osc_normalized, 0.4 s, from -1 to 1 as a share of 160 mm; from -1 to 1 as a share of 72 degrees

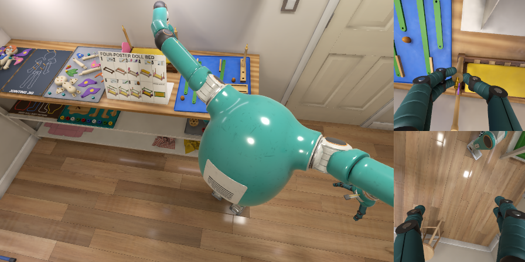R 112 -456 64, 1 1 -100, 64 77 1, 126, tips 0 -75 146, 12 74 147, -12 74 147. L 299 765 211, 3 -5 -100, -53 85 -6, 9, tips 0 13 144, 12 -13 146, -12 -13 145. Base. Camera -422 -98 1024, 36 36 -86, 63 -77 -5

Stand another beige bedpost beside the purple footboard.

[0.000, 0.000, 0.000, 0.000, 0.000, 0.000, -1.00, 0.000, 0.000, 0.000, 0.000, 0.000, 0.000, 0.000, 0.000, 0.000, -0.001, -0.001, 0.029, 0.000, 0.000, 0.000, 0.80, 0.000, 0.176, 0.088, 0.000, -0.144, 0.063, 0.000, -0.151, 0.064, 0.000, 0.000, 0.000]
